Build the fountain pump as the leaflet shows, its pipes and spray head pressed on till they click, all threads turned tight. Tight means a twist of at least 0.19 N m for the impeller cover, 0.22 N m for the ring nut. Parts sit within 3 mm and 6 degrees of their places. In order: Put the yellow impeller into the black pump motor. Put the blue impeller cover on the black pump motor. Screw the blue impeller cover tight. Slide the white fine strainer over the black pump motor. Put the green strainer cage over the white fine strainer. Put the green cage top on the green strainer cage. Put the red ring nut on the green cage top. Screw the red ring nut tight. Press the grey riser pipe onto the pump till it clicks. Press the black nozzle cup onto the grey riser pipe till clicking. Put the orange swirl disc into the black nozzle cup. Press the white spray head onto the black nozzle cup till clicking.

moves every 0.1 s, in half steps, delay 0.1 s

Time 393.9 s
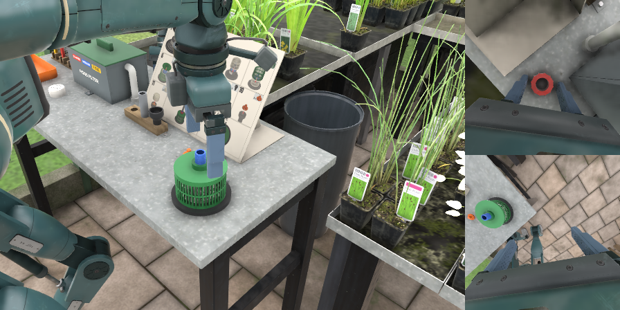C536 R493588372500600501532501405110e446525312 L449657565498593462400501508058e399586534

L500500500500500500478
hold
hold
hold
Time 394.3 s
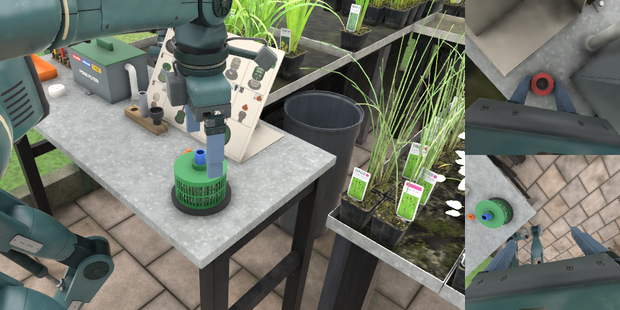C536 R493588372500600501532501405110e446525312 L449657565498593462400501508042e399586534

hold
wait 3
L500468500
L500434500
L500408500
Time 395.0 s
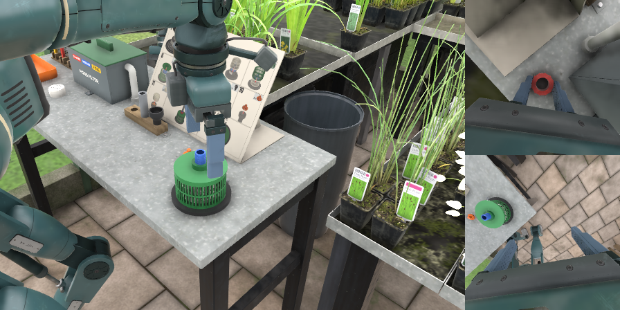C536 R493588372500600501532501405110e446525312 L449653565498593462400501508040e396582535

L500400500
L500394500
L497396496e486452502
L487402482e462454505
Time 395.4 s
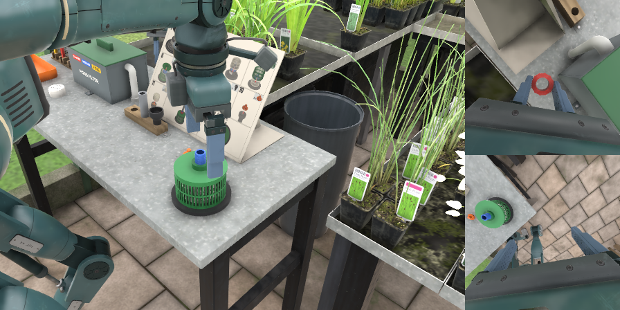C536 R493588372500600501532501405110e446525312 L449633565498593463400501508040e393575536

L471414466e437460511
L453440444500498500500e403484514
L445466425500496500500e393502512
L449480412498496500500
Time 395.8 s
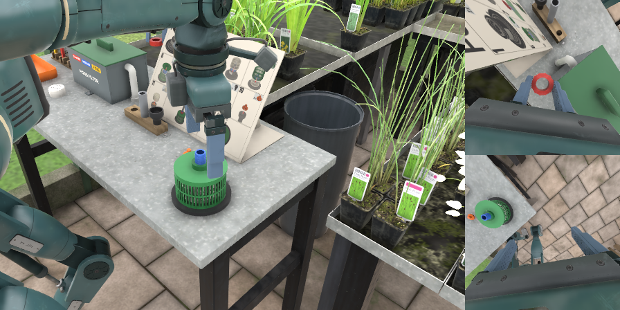C536 R493588372500600501532501405110e446525312 L441614555498593464400501507040e373567539

L464488402
L493492398498498500500
L518496398498496500500
L534498400498496500500
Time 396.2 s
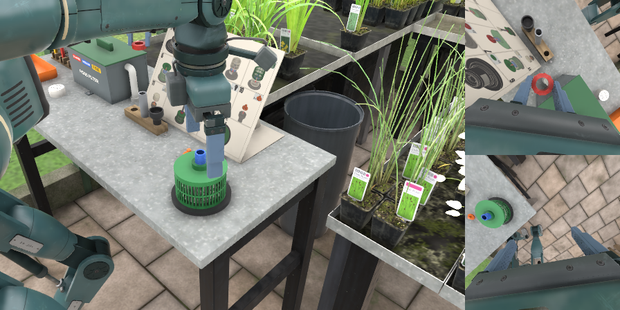C536 R493588372500600501532501405110e446525312 L436611534499593463400501505040e363570539

L544502403
L548502402498498500500
L549502404500496500500e546476497
L547500404500496500500
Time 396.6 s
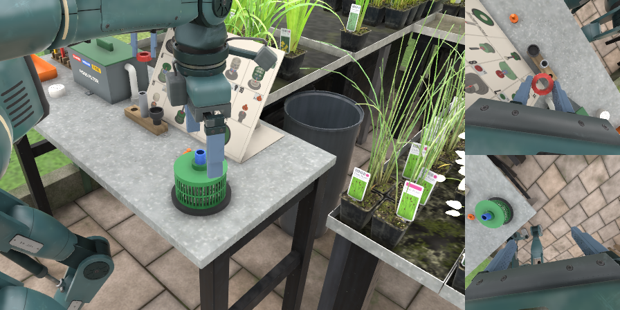C536 R493588372500600501532501405110e446525312 L444612516499593463400500503040e369568539

L547498404
L547500404498498498500
L547502404498496498500
L547502406500496500500
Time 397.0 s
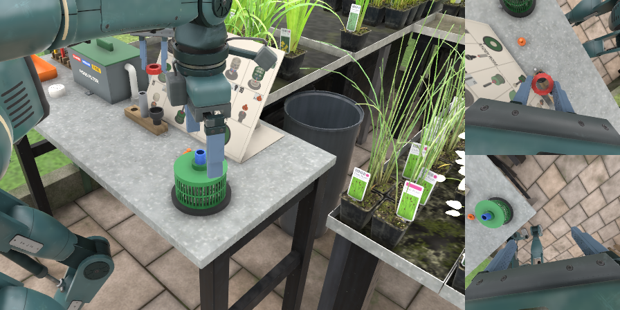C536 R493588372500600501532501405110e446525312 L455612492500593463400500500040e386562537

L547500406500496500500
L547500404e578474466
L547500404500498498500e577474461
L547500406500496498500e575478457
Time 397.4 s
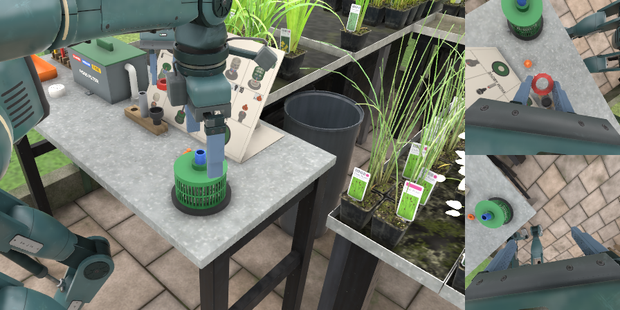C536 R493588372500600501532501405110e446525312 L464612473500593463400500498040e399558532

L547500406
L547500406500498500500
L547500404500496500500
L547502404
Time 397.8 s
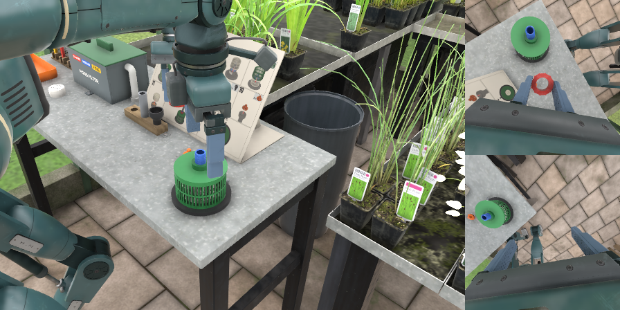C536 R493588372500600501532501405110e446525312 L476612449501593463400500496040e420554517

L546506411500498498500
L539520422500498498500
L531534435
L522542456
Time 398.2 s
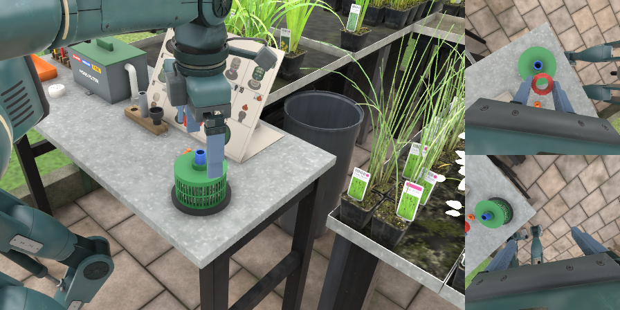C536 R493588372500600501532501405110e446525312 L484614432502593463400500494040e430554506

L514542474
L506526487
L501510496500498500500
L500500500
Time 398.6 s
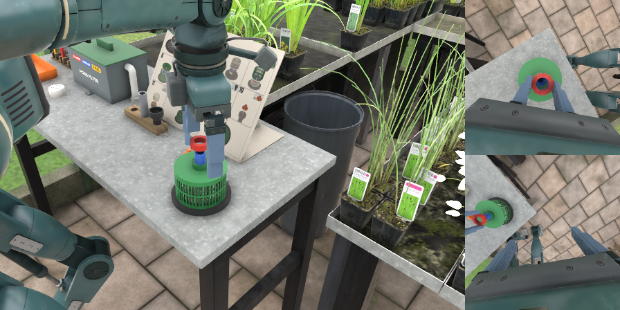C536 R493588372500600501532501405110e446525312 L487622425503593463400500494040e435558500

hold
hold
hold
L500506502
L500514502
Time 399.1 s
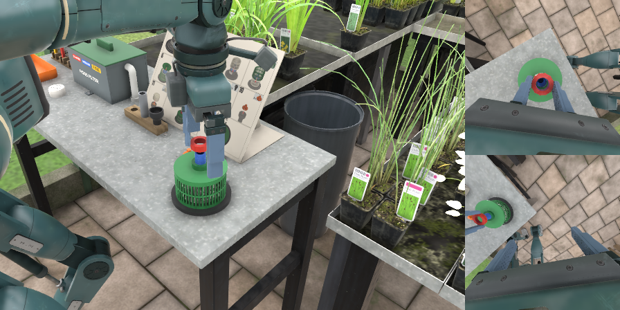C536 R493588372500600501532501405110e446525312 L487623425503593463400500493040e435558500

L500522500
L500524500
L500526500
L500526500
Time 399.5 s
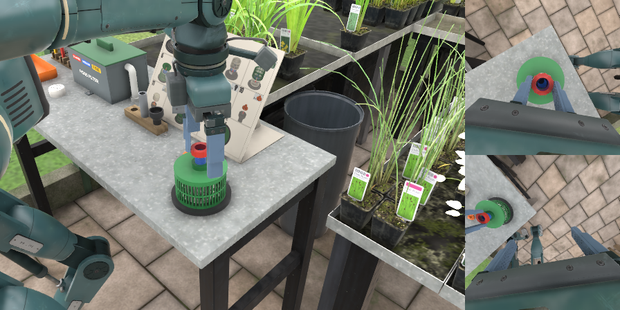C536 R493588372500600501532501405110e446525312 L487627425503593463400500493040e436560500

L500516500
hold
hold
L500500502500500500510
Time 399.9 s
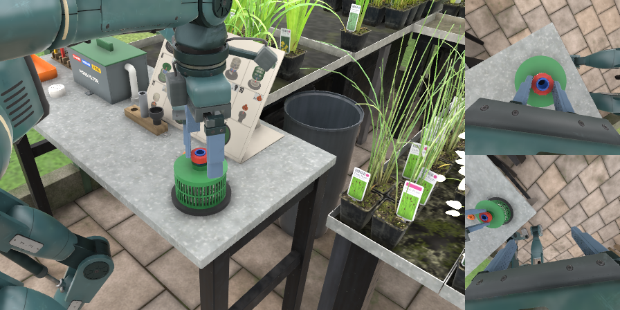C536 R493588372500600501532501405110e446525312 L487630425503593463400500493040e436561500

L500500502500500500508
hold
hold
L500500498502500500500
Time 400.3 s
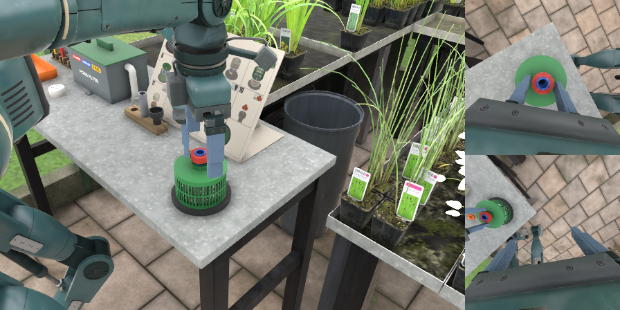C536 R493588372500600501532501405110e446525312 L487630425503593463400500493048e436561500

L500500500514500500500
L500502502527500502500
L502502502533500503500
L500502500533500503500
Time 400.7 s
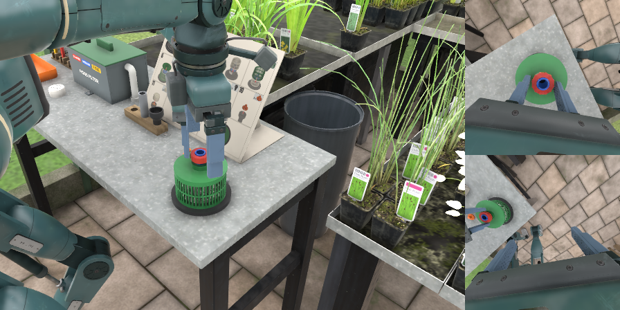C536 R493588372500600501532501405110e446525312 L487630425502597476400500493048e438558496

L500502502533500501500
L500502502531500502500
L500500500518500501500
hold
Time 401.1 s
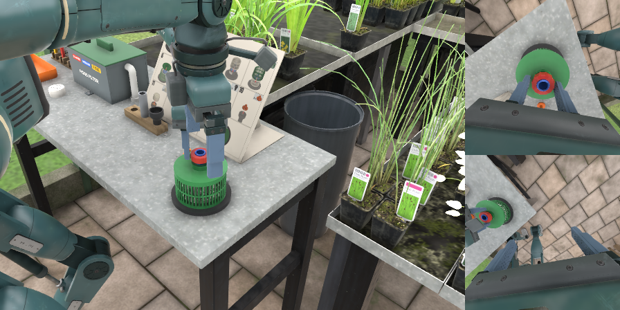C536 R493588372500600501532501405110e446525312 L487631425500600498400500493048e441553483

hold
L498502500500500500488
hold
L500500500
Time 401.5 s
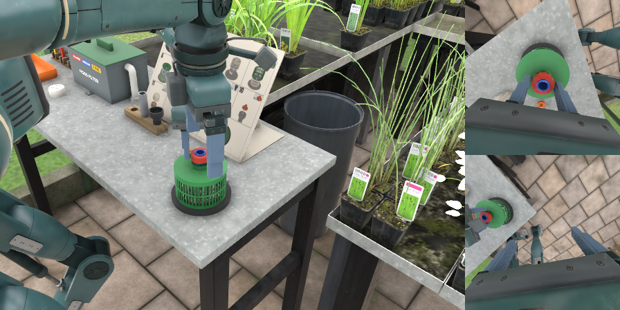C536 R493588372500600501532501405110e446525312 L487631425500600499400500493041e441553482

hold
hold
L502500500500500500496
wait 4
L502502500500544500500
L502502500500588500500
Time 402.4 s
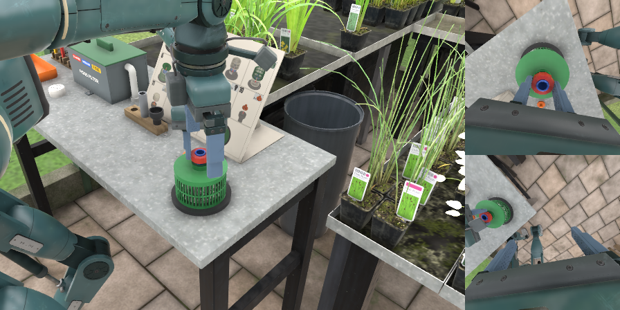C536 R493588372500600501532501405110e446525312 L487631425500600499400500497040e442554482

L502504500500604500500
L502504500500604500500
L500506500500606500500
L500506500500606500500e501512506
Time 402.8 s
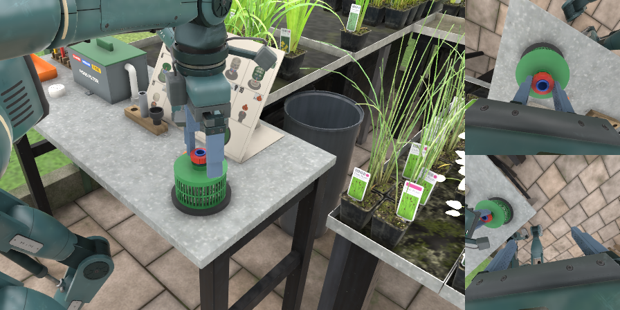C536 R493588372500600501532501405110e446525312 L487631425500600499426500567040e442558484

L500506500500606500500
L500506500500606500500
L500506500500606500500
L500506500500606500500
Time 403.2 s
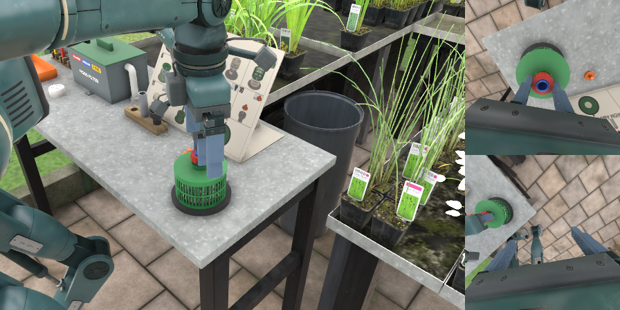C536 R493588372500600501532501405110e446525312 L487631425500600499485501599040e443560485

L500506502500606500500
L500506502500606500500
L500506502500606500500
L500506502500606500500
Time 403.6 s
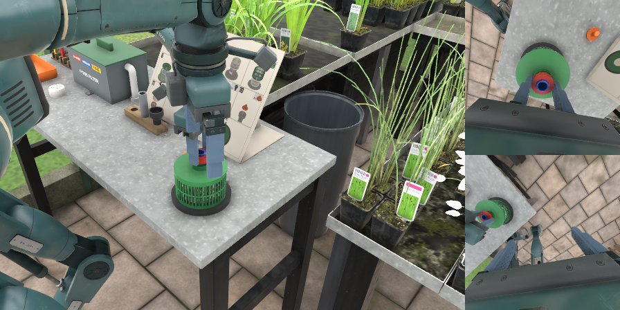C536 R493588372500600501532501405110e446525312 L487631425500600499568500574040e443564486

L500506502500606500500
L500506502500606500500
L500506502500604500500
L500506502500604500500
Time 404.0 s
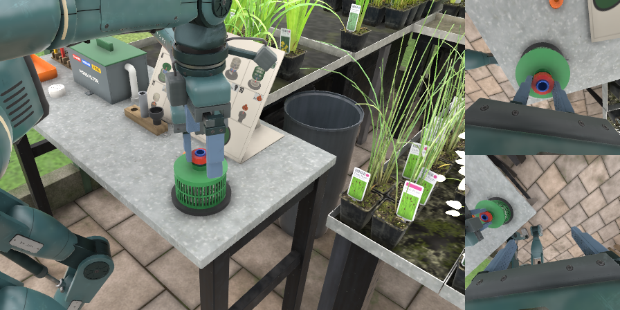C536 R493588372500600501532501405110e446525312 L487631425500600499600500504040e443566487

L501506504500606500500e500504502
L501506504500606500500
L501508504500606500500
L502508502500606500500
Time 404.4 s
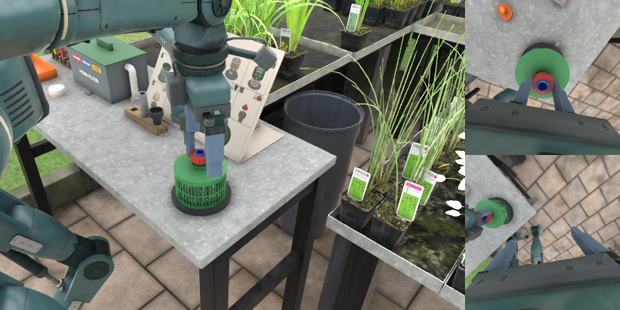C536 R493588372500600501532501405110e446525312 L487631425500600499580499440040e443567487

L502508502500604500500
L502508502500604500500
L502506502500606500500
L502506502500600500510
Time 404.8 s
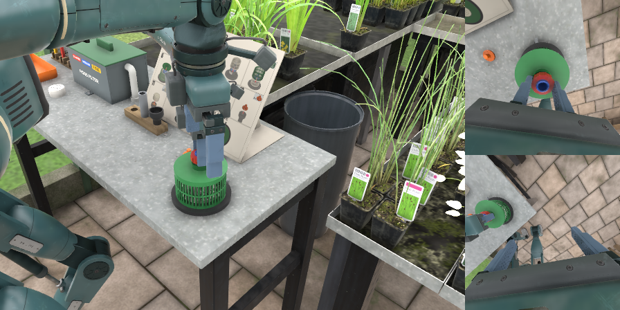C536 R492588372500600501532501405110e446525312 L487631425500600499514499401040e443569487

L502506502500562500508
L502506502500522500500
L500500500
hold
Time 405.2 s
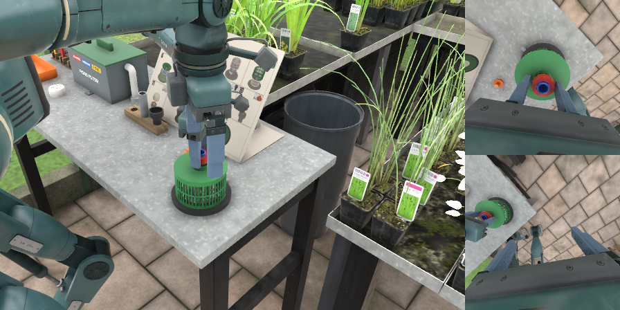C536 R493588372500600501532501405110e446525312 L487632426500600499467499405048e443571488

hold
hold
L500500500500456500500
L500498500500410500500
L500496500500394500500
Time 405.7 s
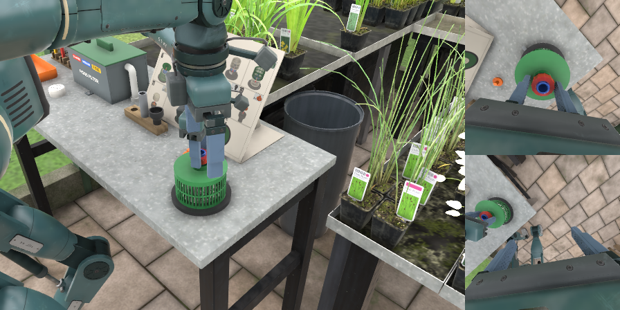C536 R493588372500600501532501405110e446525312 L487632426500600499480499402048e443571488

L500496500500394500500e500486498
L500498500500394500500
L500500498500394500500
L500500500500394500500
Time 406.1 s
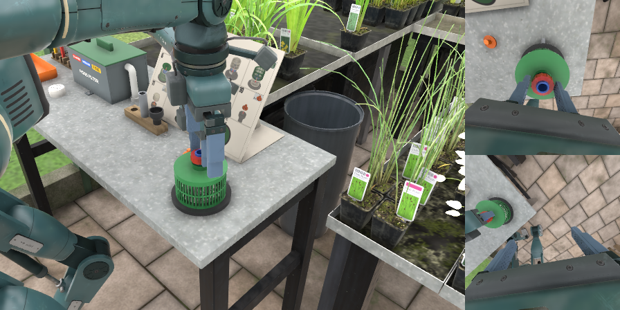C536 R493588372500600501532501405110e446524312 L487631426500600499556499417048e443568487

L500500500500392500500
L500500500500392500500e499486496
L500500498500394500500
L500500500500394500500
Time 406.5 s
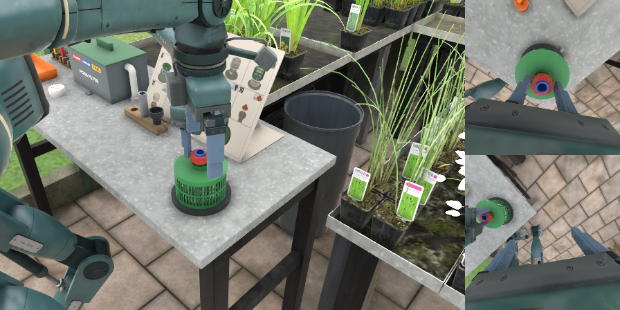C536 R493588372500600501532501405110e446525312 L487631426500600499600500494048e443565487

L500500500500394500500
L500500500500394500500
L500500500500392500500
L500500500500392500500e497484496
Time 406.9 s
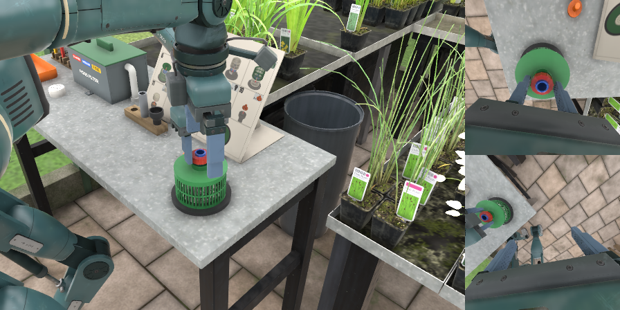C536 R493588372500600501532501405110e446525312 L487631425500600499574501567048e443564486

L500500500500394500500
L500500500500394500500
L500498500500394500500
L500500500500394500500
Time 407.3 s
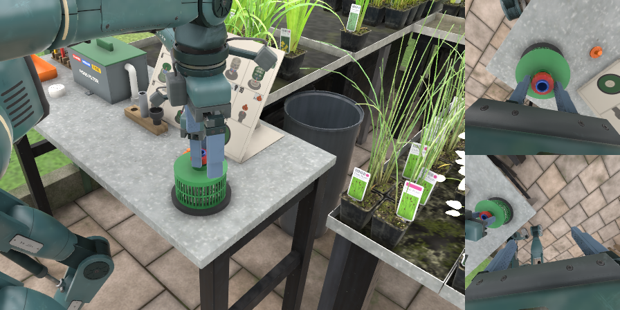C536 R493588372500600501532501405110e446525312 L487631425500600499513501599048e443561485

L500500500500392500500
L500500500500392500500e497476490
L500500500500394500500
L500500500500394500500
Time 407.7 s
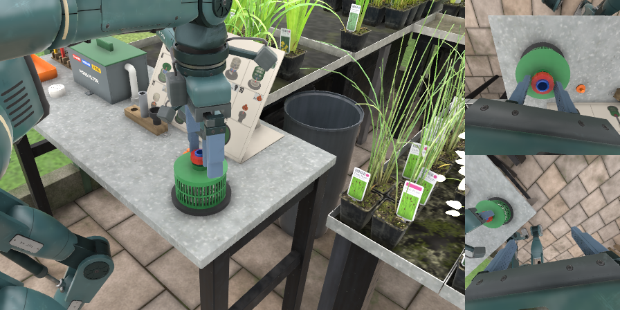C536 R493588372500600501532501405110e446525312 L487631425500600499437501577048e442557484

L500500502500394502500
L500500502500394502500
L500500500500400500500
L500500498500438500500
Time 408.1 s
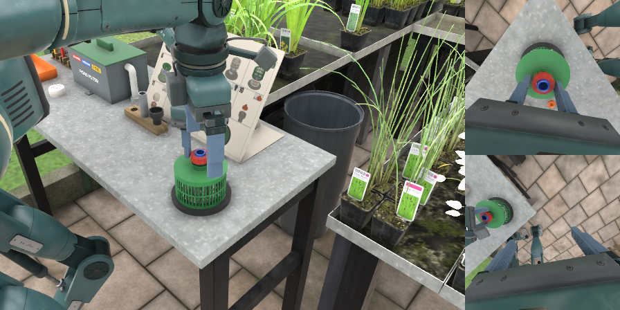C536 R493588372500600501532501405110e446525312 L487631426500600499400500499048e441553481

L500500500500478500500
L500500500
L500500500500500500488
hold
